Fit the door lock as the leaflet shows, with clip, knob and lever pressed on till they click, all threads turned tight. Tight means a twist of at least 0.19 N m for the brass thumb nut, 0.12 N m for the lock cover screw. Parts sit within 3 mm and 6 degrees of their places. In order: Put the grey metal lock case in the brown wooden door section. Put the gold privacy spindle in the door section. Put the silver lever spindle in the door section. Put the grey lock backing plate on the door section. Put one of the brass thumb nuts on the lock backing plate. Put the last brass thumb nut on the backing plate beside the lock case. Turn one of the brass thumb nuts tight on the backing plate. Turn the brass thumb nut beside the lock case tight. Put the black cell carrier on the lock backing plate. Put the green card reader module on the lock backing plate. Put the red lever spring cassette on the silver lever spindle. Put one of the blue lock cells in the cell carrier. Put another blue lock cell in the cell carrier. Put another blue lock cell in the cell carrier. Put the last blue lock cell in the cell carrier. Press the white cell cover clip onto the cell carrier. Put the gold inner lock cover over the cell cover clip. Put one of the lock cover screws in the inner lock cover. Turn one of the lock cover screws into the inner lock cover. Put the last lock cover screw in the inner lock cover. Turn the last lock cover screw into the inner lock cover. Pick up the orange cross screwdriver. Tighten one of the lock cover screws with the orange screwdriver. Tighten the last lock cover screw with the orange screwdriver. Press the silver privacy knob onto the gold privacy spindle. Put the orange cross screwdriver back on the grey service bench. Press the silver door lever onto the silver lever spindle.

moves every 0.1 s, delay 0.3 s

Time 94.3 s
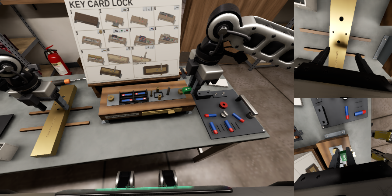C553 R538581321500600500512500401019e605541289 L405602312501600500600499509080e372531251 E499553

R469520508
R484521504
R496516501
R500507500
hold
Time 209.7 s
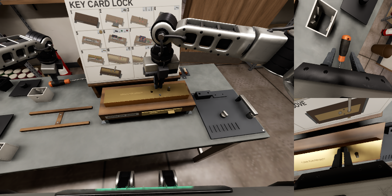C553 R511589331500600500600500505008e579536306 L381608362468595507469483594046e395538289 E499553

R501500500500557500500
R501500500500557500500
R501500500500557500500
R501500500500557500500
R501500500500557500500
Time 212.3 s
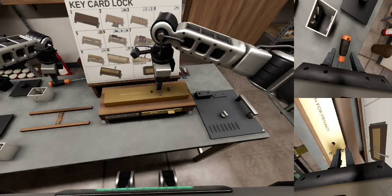C553 R511589331500600500493500600015e577546304 L381608362468595507469483594046e395538289 E499553

R500500500500443500500 L494517503500501500500
R500500500500443500500 L494517501
R501500500500443500500 L495514501
R501500500500443500500 L497508501
R500500500500443500500
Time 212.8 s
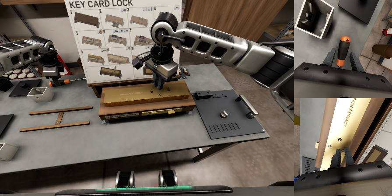C553 R511589331500600500427500569015e577544305 L378614364469595507470483594046e399542291 E499553

R499500500500443500500
R500500500500443500500 L500500499500500500460
R500500500500443500500 L500500499500500500460
R500500500500444500500 L500500500500500500460
R500500500500444500500 L500500500500500500490
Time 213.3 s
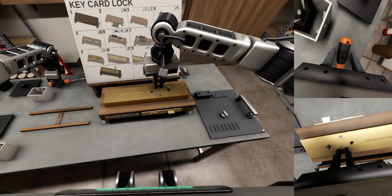C553 R511589331500600500404500471015e578541305 L377617364469595507470483594046e401544292 E499553

R500500500500443500500 L500500500500500500490
R500500500500443500500 L500500500500500500490
R500500500500443500500
R500500500500443500500
R500500500500443500500
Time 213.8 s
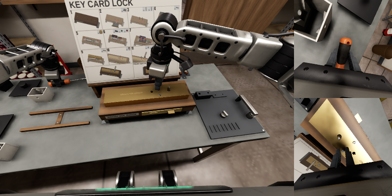C553 R511589331500600500477500403015e578539305 L377617364469595507470483594033e401544291 E499553

R500500500500443500500
R500499500500443500500
R500500500500443500500
R500500500500443500500
R500500500500443500500
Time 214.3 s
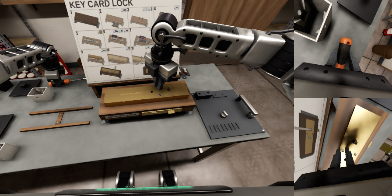C553 R511589331500600500573500431015e579537305 L377617364469595507470483594033e401544292 E499553

R500500500500444500500
R500500500500444500500
R500500500500447500500
R500500500500466500500
R500500500500487500500
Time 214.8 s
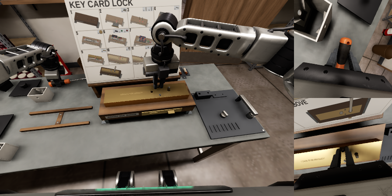C553 R511589331500600500596500528015e579536305 L377617364469595507470483594033e401544292 E499553

hold
R500500500500500499485
hold
hold
hold
